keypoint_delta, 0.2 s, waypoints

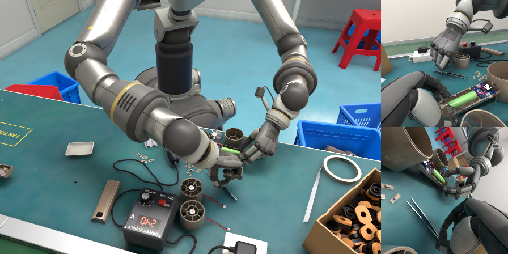R 95 543 419, 20 94 -28, 80 0 60, 0, tips 15 33 90, 16 45 91, 6 37 55, -8 35 49, -18 34 45. L 145 546 525, -59 80 6, 17 5 98, 27, tips 12 -18 104, 20 -58 105, 6 -57 106, -8 -36 47, -19 -35 43. Camera 1316, 1 65 76, 100 -2 0

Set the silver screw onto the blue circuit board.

R500500500t500502499i500498499m500500500r500499501l500500500 L503505500493495486498496516t500483496i499506499m499510496r500500500l500501501
